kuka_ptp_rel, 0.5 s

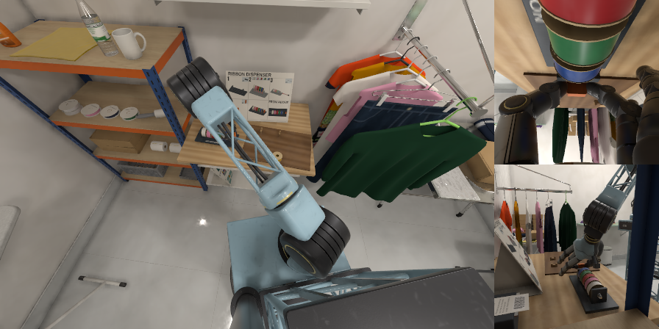R joints -35 59 -20 79 -12 70 48, 735 146 65, -20 -58 -79, 93 -36 2, 23, tips 0 -24 175, 30 95 176, 0 22 177, -30 95 176. Torso joints 508. Base. Camera 9 191 846, 53 -10 -84, -18 -98 0

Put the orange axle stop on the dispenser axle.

GRIP(25.0)
SET_thumb({thumb_x 0.0, thumb_y -22.5, thumb_z 8.7})
SET_middle({middle_x 0.0, middle_y 34.2, middle_z 15.0})
